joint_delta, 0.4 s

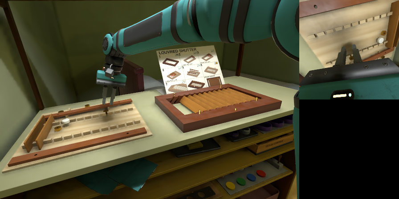R joints -39 8 91 16 75 20, 571 484 108, -8 28 -96, -26 92 29, 20. Base. Camera -43 322 346, 93 -2 -37, -4 -100 -7

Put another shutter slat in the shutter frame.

R398575393418544625500 B500500500
